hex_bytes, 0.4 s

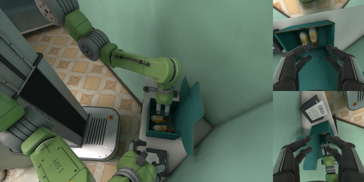R 59 453 38, 41 81 41, -82 13 56, 39, tips 18 -28 146, 18 28 146, -18 28 146, -18 -28 146. L 160 557 259, 20 98 -4, 29 -2 96, 40, tips 19 28 147, 18 -28 147, -18 -28 147, -18 28 147. Base. Camera 701, 4 85 52, 100 -4 0

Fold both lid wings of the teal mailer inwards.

7BF7E07FC80B8237CFB058008008008008008008008008008008008007CEA525A183C731D69AFF800800800800800800800800800800800800800800800
